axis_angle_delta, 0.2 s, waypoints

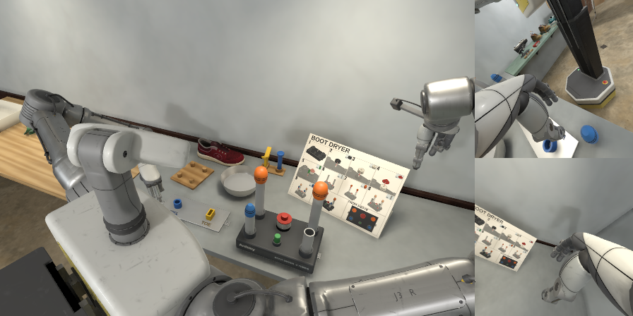R 720 -290 519, 0 0 -100, 100 -8 0, 69, tips 12 8 134, 26 93 135, 7 94 135, -11 43 71. L 338 490 137, 0 -1 -100, 20 98 -1, 54, tips 13 -15 134, 26 -86 136, 7 -86 135, -11 -44 71. Base. Camera -64 -377 993, 58 55 -60, 69 -73 -1

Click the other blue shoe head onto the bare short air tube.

right position: 0.0 0.0 0.0; gripper: 7.0; thumb: 0.0 0.0 0.0; index: 0.0 0.0 0.0; middle: 0.0 0.0 0.0; ring: 0.0 0.0 0.0
left position: -1.3 2.8 -2.8; rotation: 0.43 0.08 -0.90 1.1; gripper: 5.4; thumb: 0.0 0.0 0.0; middle: 0.0 0.0 0.0; ring: 0.0 0.0 -0.1
base: 0.0 0.0 0.0
